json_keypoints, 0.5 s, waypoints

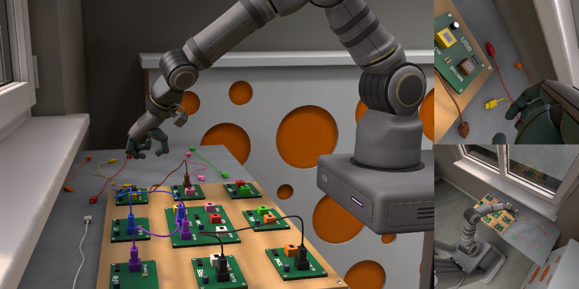R 544 -113 879, -26 -38 -89, 96 -22 -19, 11, tips 15 23 90, 15 56 91, 6 37 62. Base. Camera 582 909 1133, -17 -96 -22, -98 18 -1
{"arm": {"points": [575.5, -67.1, 985.9, 529.3, -109.3, 882.2, 559.3, -116.1, 876.4], "thumb": [14.6, 22.6, 90.2], "index": [14.7, 56.3, 91.3], "middle": [5.6, 36.7, 62.0]}, "base": [0.0, 0.0, 0.000]}

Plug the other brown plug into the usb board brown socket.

{"arm": {"points": [576.1, -65.4, 946.9, 529.2, -109.4, 844.4, 559.4, -116.0, 838.3], "thumb": [14.6, 22.4, 90.2], "index": [14.7, 56.4, 91.3], "middle": [5.6, 36.6, 61.4]}, "base": [0.6, -0.1, 0.000]}
